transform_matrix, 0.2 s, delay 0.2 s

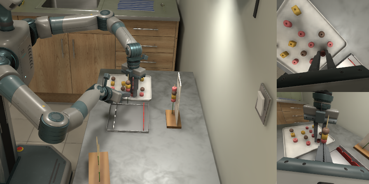R 635 -29 61, 54 72 -44, 80 -60 0, 2. L 661 49 19, 0 0 -100, 80 -60 0, 22. Base. Camera 695 -1573 1005, 0 86 -51, 100 2 3
right matrix: 0.260 0.797 0.545 0.635 0.350 -0.604 0.716 -0.029 0.900 0.004 -0.436 0.061; gripper: 0.002
left matrix: 0.599 0.800 0.000 0.661 0.800 -0.599 -0.001 0.049 -0.001 0.001 -1.000 0.019; gripper: 0.022
base: 0.000 0.000 0.000

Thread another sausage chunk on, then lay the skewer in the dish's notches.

right matrix: 0.263 0.796 0.545 0.636 0.352 -0.605 0.714 -0.029 0.898 0.004 -0.439 0.059; gripper: 0.000
left matrix: 0.599 0.801 0.002 0.660 0.801 -0.599 -0.003 0.044 -0.002 0.003 -1.000 0.096; gripper: 0.020
